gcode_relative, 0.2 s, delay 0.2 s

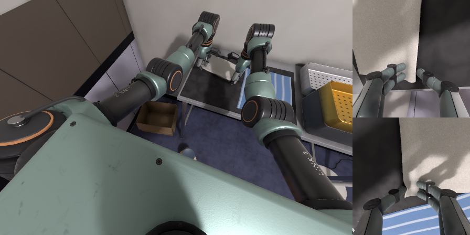R 684 -101 820, 3 -1 -100, 97 -25 3, 23, tips 0 -21 145, 12 19 146, -12 19 146. L 731 91 823, 16 -4 -99, -95 25 -16, 21, tips 0 20 145, 12 -19 147, -12 -19 147. Base. Camera 124 10 1314, 41 18 -89, 37 -93 -1

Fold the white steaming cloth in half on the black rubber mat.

T1 G91 G1 X0.3 Y0.0 Z-0.2 A0.0 B0.0 C0.0 S2.7
T1 M100 (thumb) 0.0 1.7 0.4
T1 M100 (index) 0.0 -2.5 0.1
T1 M100 (middle) 0.0 -1.3 0.2
T2 G91 G1 X2.9 Y-0.9 Z0.2 A-0.1 B-1.2 C0.0 S5.8
T2 M100 (thumb) 0.0 -4.2 0.1
T2 M100 (index) 0.0 3.9 0.1
T2 M100 (middle) 0.0 4.8 0.1
